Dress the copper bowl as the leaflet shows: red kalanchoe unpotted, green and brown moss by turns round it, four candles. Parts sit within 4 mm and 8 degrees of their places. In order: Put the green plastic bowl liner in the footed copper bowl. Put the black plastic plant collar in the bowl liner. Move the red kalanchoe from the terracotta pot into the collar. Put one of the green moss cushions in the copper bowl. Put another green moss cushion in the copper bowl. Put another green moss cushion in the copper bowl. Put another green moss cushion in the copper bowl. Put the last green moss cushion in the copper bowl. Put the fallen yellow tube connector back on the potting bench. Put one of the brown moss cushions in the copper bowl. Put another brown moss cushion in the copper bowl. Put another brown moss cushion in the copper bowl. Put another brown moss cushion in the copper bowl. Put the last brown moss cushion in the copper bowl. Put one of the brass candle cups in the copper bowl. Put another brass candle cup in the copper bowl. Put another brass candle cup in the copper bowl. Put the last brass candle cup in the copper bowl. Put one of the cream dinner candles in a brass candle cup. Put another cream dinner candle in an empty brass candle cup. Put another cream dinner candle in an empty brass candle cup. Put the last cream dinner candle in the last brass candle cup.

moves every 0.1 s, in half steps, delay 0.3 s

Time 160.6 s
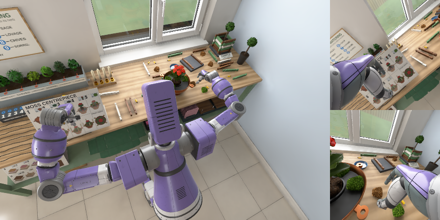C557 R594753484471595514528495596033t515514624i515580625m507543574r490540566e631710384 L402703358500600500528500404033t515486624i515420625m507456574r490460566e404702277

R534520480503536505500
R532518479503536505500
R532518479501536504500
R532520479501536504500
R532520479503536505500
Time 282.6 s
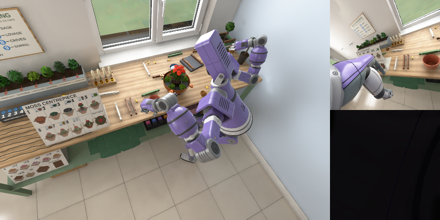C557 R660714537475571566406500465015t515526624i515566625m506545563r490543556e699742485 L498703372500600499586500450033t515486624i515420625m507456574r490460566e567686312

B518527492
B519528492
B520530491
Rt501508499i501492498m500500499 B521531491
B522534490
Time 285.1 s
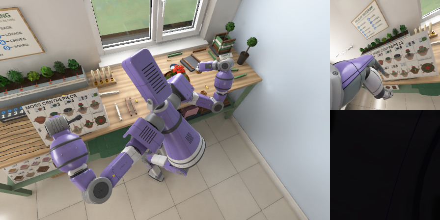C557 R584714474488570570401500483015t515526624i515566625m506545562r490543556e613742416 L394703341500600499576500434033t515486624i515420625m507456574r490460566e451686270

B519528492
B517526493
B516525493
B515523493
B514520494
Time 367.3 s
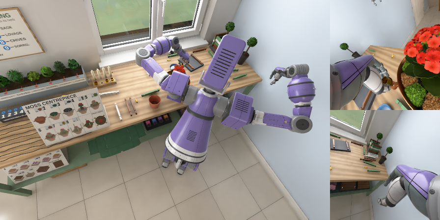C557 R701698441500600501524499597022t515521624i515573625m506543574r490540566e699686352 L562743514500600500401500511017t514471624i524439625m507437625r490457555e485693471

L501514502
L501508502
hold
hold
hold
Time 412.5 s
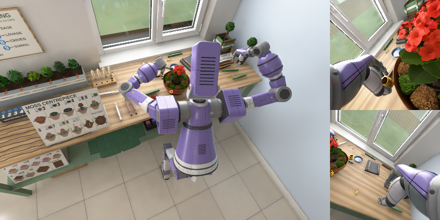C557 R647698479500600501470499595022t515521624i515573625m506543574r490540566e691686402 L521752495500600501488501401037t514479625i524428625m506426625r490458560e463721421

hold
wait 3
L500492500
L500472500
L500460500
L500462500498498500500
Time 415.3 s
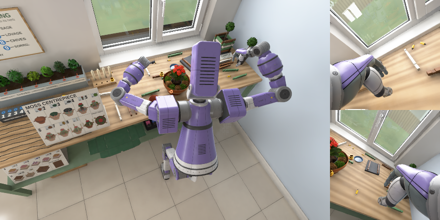C557 R647698479500600501470499595022t515521624i515573625m506543574r490540566e691686402 L472752493500600500559500419040t515481625i524426625m506426625r490460566e453718407

L416516497502462500500
L416516497502464502500
L418516497500464502500
L418516497500464502500
L418516497500464500500
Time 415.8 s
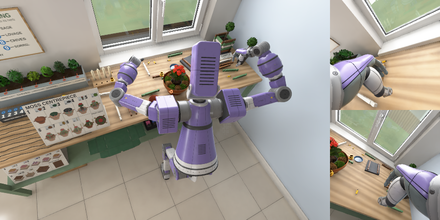C557 R647698479500600501470499595022t515521624i515573625m506543574r490540566e691686402 L449756492500600500583500444040t515481625i524426625m506426625r490460566e452717405

L418516497500464500500
L422514497500466502500
L434512497500470502500e513492525
L450508498502478502500
L472504499502488502500
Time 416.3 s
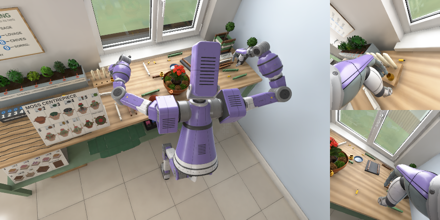C557 R646698479500600501470499595022t515521624i515573625m506543574r490540566e691686402 L427761491501600500597499475040t515481625i524426625m506426625r490460566e454718408

hold
hold
hold
L502526512
L503554522
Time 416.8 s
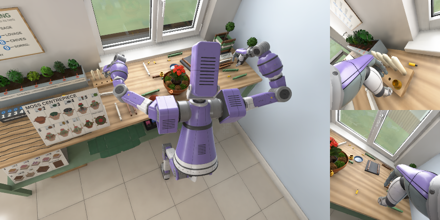C557 R647698479500600501470499595022t515521624i515573625m506543574r490540566e691686402 L418762491500600500599500489040t515481625i524426625m506426625r490460566e456717413

L503562518
L502548508
L500530502500500500500
hold
hold
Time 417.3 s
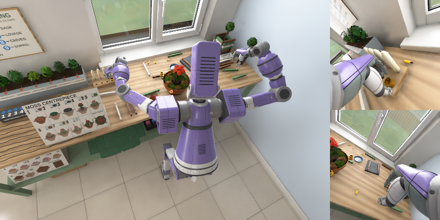C557 R647698479500600501470499595022t515521624i515573625m506543574r490540566e691686402 L418773494500600500599500489040t515481625i524426625m506426625r490460566e459721416

hold
Lt500496500i500503500m500503500
Lt500494500i500505500m500505500
Lt500494500i500505500
Lt500495500i500505500m500505500
Lt500495500i500505500m500505500
Lt500495500i500505500m500505500
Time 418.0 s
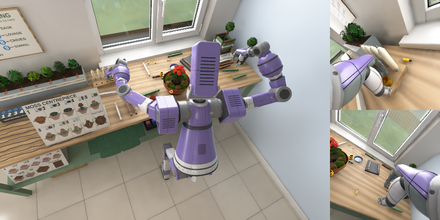C557 R647698479500600501470499595022t515521624i515573625m506543574r490540566e691686402 L418775494500600500599500489034t515478625i524428625m506428625r490460566e460722417

Lt500495500i500505500m500505500
Lt500495500i500505500m500505500
Lt500498500i500501500m500501500
Lt500494498i499502499m500502499r500500499
Lt500489497i499504499m500504498r500500497
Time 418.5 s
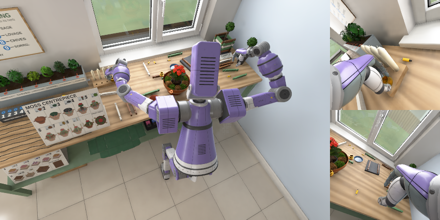C557 R647698479500600501470499595022t515521624i515573625m506543574r490540566e691686402 L418775494500600500599500489021t515471625i524435626m506435625r490460566e460722417

Lt501487496i499505498m500505497
Lr500500497
Lt501488496i499506498m500507497r500500497
Lt500490498m500506499
Lt500492498i500505499r500500497
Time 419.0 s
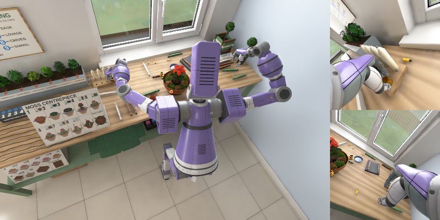C557 R647698479500600501470499595022t515521624i515573625m506543574r490540566e691686402 L418775494500600500599500489018t515469624i524437625m506436625r490460563e460722417

Lm499505499r500499497
L500496500
L500474500i499504499r500499498
L502448500
L506440498500504500500
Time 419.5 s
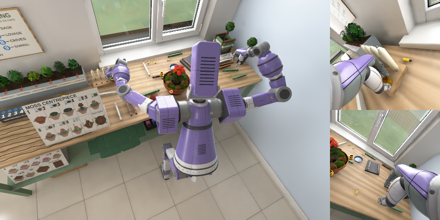C557 R647698479500600501470499595022t515521624i515573625m506543574r490540566e691686402 L418775494500600500599500489018t515470625i524437625m506436626r490459559e460722417

L512444494500510500500m500505498r500499499
L524452491500520500500
L537458487500530500500
L545462484500536500500e470486455
L545462482498538500500t501489497m500506498r500499499e472480453
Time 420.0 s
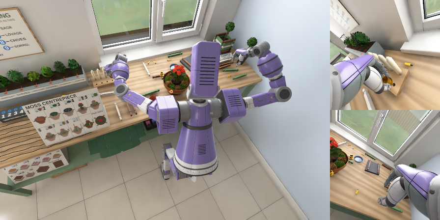C557 R647698479500600501470499595022t515521624i515573625m506543574r490540566e691686402 L420762493500600500599500484018t515470625i524438625m506436626r490458557e458718415

L545464484498538498500t501488497i499505499
L547464484500536498500t501487496m500507497
L547464484500538498500
L547466484498538498500
L547470484498538498500t501488497
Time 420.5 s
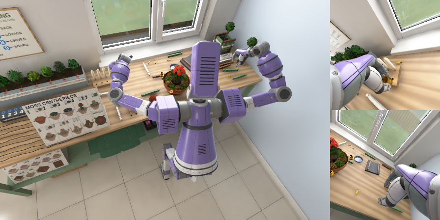C557 R647698479500600501470499595022t515521624i515573625m506543574r490540566e691686402 L432751489499600500587501452017t515469625i524437625m506436626r490457556e450715403

L547478486500538498500
L547488484500538500500
L547494484500538500500t500490497m500506497
L547498484500538498500t500489497
L547498484500538498500t500488496
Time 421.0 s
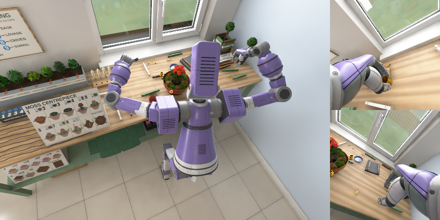C557 R647698479500600501470499595022t515521624i515573625m506543574r490540566e691686402 L445744485499600500565500424017t516469625i524438626m506436625r490457556e447712394

L545500484500538500500t500490497m500506498
L545500486500538500500t501489497
L547500484498538498500t501490497
L547500484498536498500t500491498i499504499
L547500484500538498500t500490497
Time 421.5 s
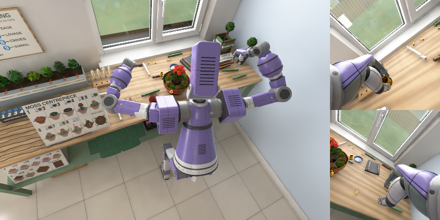C557 R647698479500600501470499595022t515521624i515573625m506543574r490540566e691686402 L458743480499600500534501406017t515469624i524438626m506436625r490457556e445710387

L545500484500538500500t500491498
L547500484500538500500m500505499
L547500484500536498500
L545500484500536498500
L545500484498538500500m500505498e500496502
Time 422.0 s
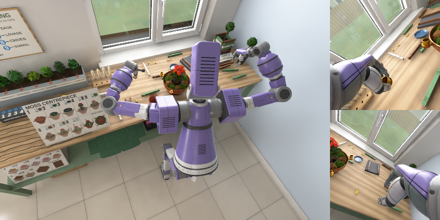C557 R647698479500600501470499595022t515521624i515573625m506543574r490540566e691686402 L471743476499600500499500400018t515470624i524438626m506436625r490457556e444710383

L547500484498538500500e500496504
L547500486500538500500
L547500484500538498500
L547500484500538498500
L547500486500536500500
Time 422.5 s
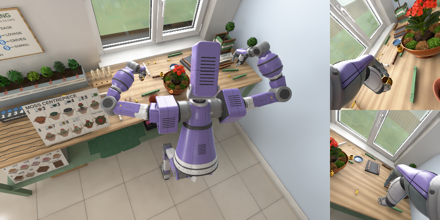C557 R647698479500600501470499595022t515521624i515573625m506543574r490540566e691686402 L483743472499600500464500407018t515470625i524438626m506436626r490457556e444709383

L547500484498538500500
L545500484498538500500
L547500484500538500500
L547500484500538500500
L547500484500538498500
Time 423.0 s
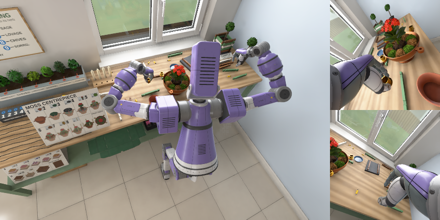C557 R647698479500600501470499595022t515521624i515573625m506543574r490540566e691686402 L496743467499600500433500425018t515470625i524438626m506436626r490457556e445711387

L547498484498536498500
L547500484498536500500
L547500484500538500500e513506535
L547500486500538500500e515504537
L545500486500536500500
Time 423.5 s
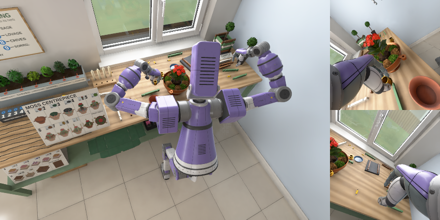C557 R646698479500600501470499595022t515521624i515573625m506543574r490540566e691686402 L509743463500600500412500453018t515470625i524438626m506436626r490457556e447714394

L545500484500536500500
L547500484498538500500
L547500484498538500500
L547500484500538500500
L547500484500538500500
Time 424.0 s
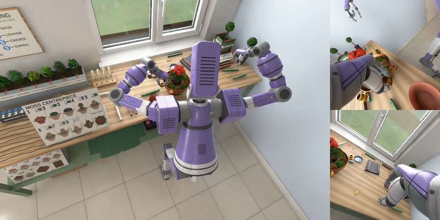C557 R646698479500600501470499595022t515521624i515573625m506543574r490540566e691686402 L521743459500600500401500487018t515470625i524438626m506436626r490457556e451716404

L547500484500536500500
L545500484498536498500
L539500487498530498500
L528500491500522500500
L514500495500512500500
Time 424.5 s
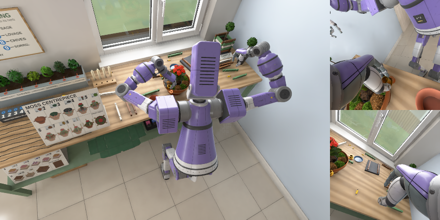C557 R647698479500600501470499595022t515521624i515573625m506543574r490540566e691686402 L534743454500600500403500523018t515470625i524438626m506436626r490457556e459719416

L504498498500504500500
hold
L500500500
L500502500
L498510500
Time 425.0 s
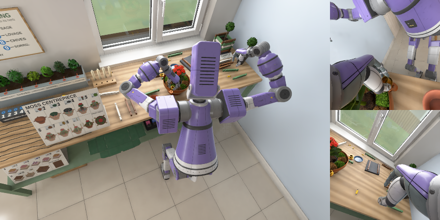C557 R647698479500600501470499595022t515521624i515573625m506543574r490540566e691686402 L539743452500600500407500536018t515470625i524438626m506436626r490457556e464721422

L496518500
L498518500
L498514500e496500496
hold
L500502500
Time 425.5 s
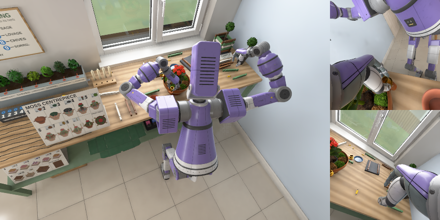C557 R647698479500600501470499595022t515521624i515573625m506543574r490540566e691686402 L539746452500600500407500536018t515470625i524438626m506436626r490457556e464722422

hold
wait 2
L500504500
L500510500
L500512500
L500510500
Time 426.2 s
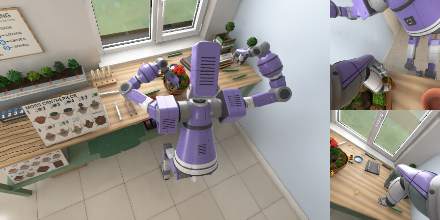C557 R647698479500600501470499595022t515521624i515573625m506543574r490540566e691686402 L539747452500600500407500536018t515470625i524438626m506436626r490457556e464722421

L500510500
L500510500
L500512500
L500512500
L500510500
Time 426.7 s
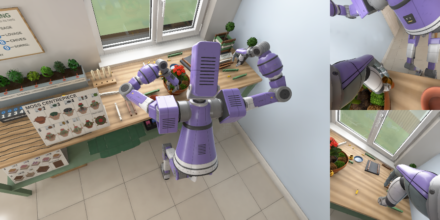C557 R647698479500600501470499595022t515521624i515573625m506543574r490540566e691686402 L539751453500600500407500536018t515470625i524438626m506436626r490457556e463723420

L500500500
Lt501490498m500506498
L500500500
hold
Lt501490497
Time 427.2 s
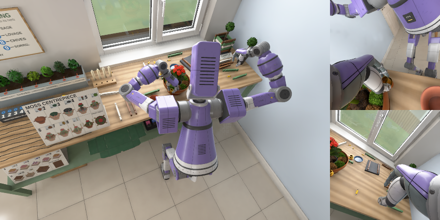C557 R647698479500600501470499595022t515521624i515573625m506543574r490540566e691686402 L539752453500600500407500536018t515470625i524438626m506436625r490457556e463724420

hold
Lt501491498m500505498
Lt500496499i500502499m500502499
Lt500501500i500499500m500499500
Lt500501500
Lt500502500i500498500m500498500
Lt500502500i500497500m500498500
Lt500504500i500496500m500496500
Lt500508500i500491500m500491500r500502504
Lt500508500i500491500r500503506
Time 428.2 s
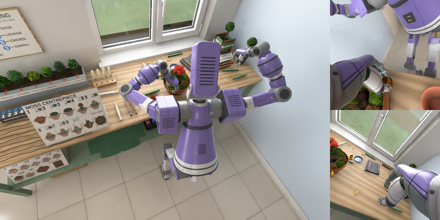C557 R647698479500600501470499595022t515521624i515573625m506543574r490540566e691686402 L539752452500600500407500536021t515472625i524436626m506435625r490457556e463724420

Lm500495500r500502507
Lr500501506
Lr500500504
Lr500500503
hold
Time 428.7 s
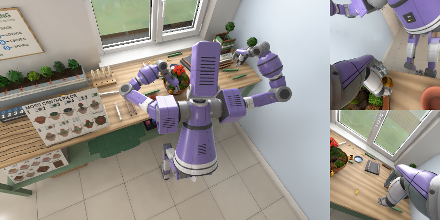C557 R647698479500600501470499595022t515521624i515573625m506543574r490540566e691686402 L539752452500600500407500536039t515480625i524426626m506426625r490459561e463724420

hold
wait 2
L500486500
L500466500
L500460500
L500464500
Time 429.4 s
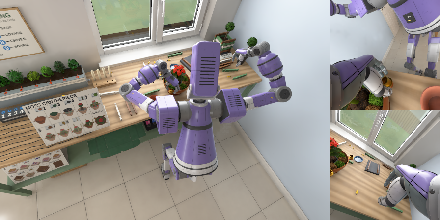C557 R647698479500600501470499595022t515521624i515573625m506543574r490540566e691686402 L539752452500600500407500536041t515481625i524425626m506426625r490459566e463724420

L500476500
hold
hold
L480480503500488500500t500498500i500501500m500501500
L460460506500476500500
